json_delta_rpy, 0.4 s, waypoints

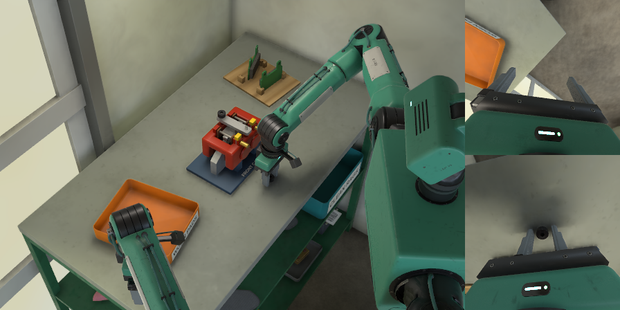R 361 -426 15, 0 -1 -100, 53 85 -1, 37. L 653 46 202, 0 0 -100, 0 100 0, 110. Base. Camera 403 741 1415, 4 -67 -74, -100 -6 0

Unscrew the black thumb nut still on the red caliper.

{"right": {"position": {"x": 35.1, "y": -25.3, "z": 144.2}}, "left": {"position": {"x": -0.1, "y": 0.2, "z": 0.1}, "rotation": {"roll": 0.1, "pitch": 0.0, "yaw": 0.0}}, "base": {"forward": -0.1, "left": 0.0, "turn_left": 0.0}}
